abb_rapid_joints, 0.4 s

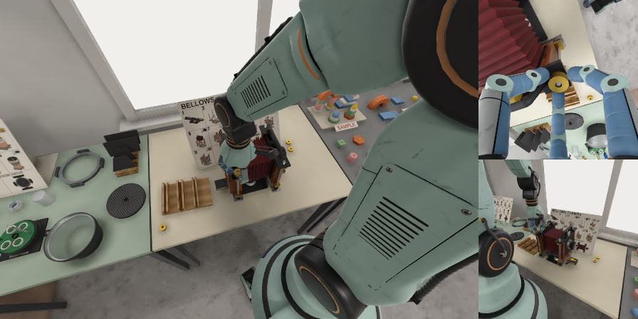R joints -8 -1 136 -1 39 -104, 307 40 256, 1 0 -100, -39 92 -1, 28, tips 0 -22 146, 20 10 146, -19 11 147. Torso joints 310. Base. Camera 33 177 771, 50 -26 -83, -46 -89 0
MoveAbsJ [-7.5,-0.5,135.6,-1.2,39.1,-104.4], vmax, fine, tool0;
g_MoveTo 27.6;
Set_thumb [0.0,-21.6,146.3];
Set_index [19.5,9.9,146.3];
Set_middle [-18.9,11.1,146.7];
Set_torso [310.2];
Set_base [0.0,0.0,0.0];

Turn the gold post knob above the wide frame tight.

MoveAbsJ [-7.5,-0.6,135.7,-1.1,39.0,-131.4], vmax, fine, tool0;
g_MoveTo 29.0;
Set_thumb [0.0,-22.4,146.3];
Set_index [19.9,10.2,146.3];
Set_middle [-20.0,11.1,146.8];
Set_base [0.2,-0.1,0.0];
